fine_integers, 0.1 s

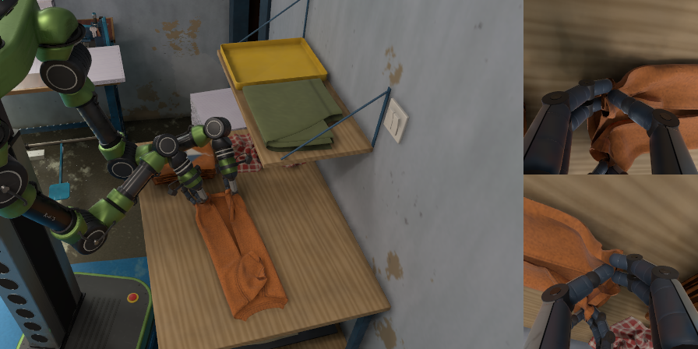R 451 158 895, 17 10 -98, -82 56 -9, 0, tips 0 -5 141, 12 7 144, -12 7 144. L 562 216 892, 15 -3 -99, 38 -92 8, 0, tips 0 5 141, 12 -7 143, -12 -9 145. Base. Camera 679 -888 2057, -1 72 -70, 100 8 6
45110,15779,89463,-13832,26004,98,0,0,-511,14070,1151,701,14387,-1152,699,14371,56186,21575,89182,30146,6121,2192,0,0,501,14094,1152,-703,14347,-1151,-871,14454,0,0,0

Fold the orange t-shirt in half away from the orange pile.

45653,14035,91902,-13246,25767,344,0,0,897,13295,1151,-644,13773,-1152,-573,13757,56765,19846,91606,30370,6231,3419,0,0,-980,13308,1152,512,13789,-1151,697,13738,-2,-18,-4
